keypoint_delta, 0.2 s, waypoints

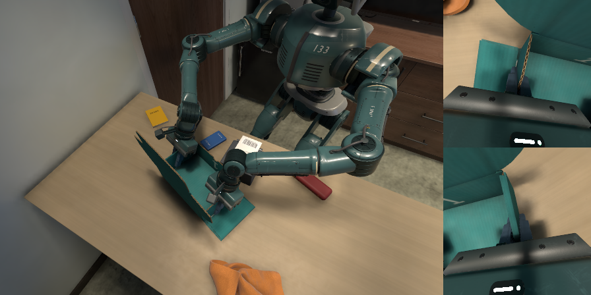R -173 704 449, -31 90 -29, -68 0 74, 12. L -27 716 273, -28 92 -26, -68 0 73, 3. Base. Camera 734, -1 81 59, 100 1 0

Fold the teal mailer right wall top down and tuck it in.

R500526499498500504504500498 L501521502502500498495500504
